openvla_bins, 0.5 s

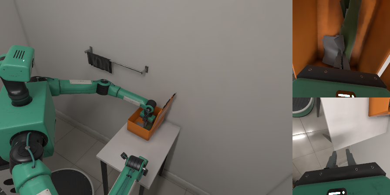R -26 408 949, 11 50 86, 47 -79 40, 31. L -11 214 1355, -20 74 65, 84 47 -27, 3. Base. Camera 1063, 10 -79 -61

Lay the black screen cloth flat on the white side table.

128 128 128 128 128 128 72 129 130 130 124 130 125 43 128 128 128
